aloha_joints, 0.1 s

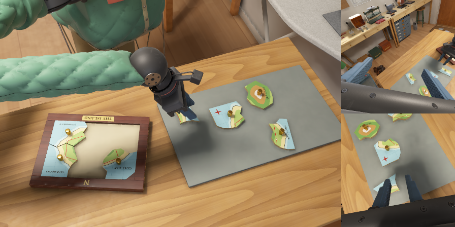R joints 121 52 -113 128 -80 51 12, 638 -102 100, 24 44 -87, 88 -48 0, 32. L joints 91 57 -44 110 -81 71 -18, 717 247 461, 58 -67 -46, -81 -42 -40, 110. Torso joints 483. Camera 1066 -466 913, -46 32 -83, 57 82 0
[1.589, 0.999, -0.773, 1.925, -1.414, 1.240, -0.308, 1.00, 2.116, 0.911, -1.971, 2.240, -1.401, 0.892, 0.217, 0.29, 0.483]

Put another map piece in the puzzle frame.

[1.589, 0.999, -0.772, 1.925, -1.413, 1.240, -0.308, 1.00, 2.097, 0.794, -1.957, 2.188, -1.415, 0.860, 0.271, 0.29, 0.482]
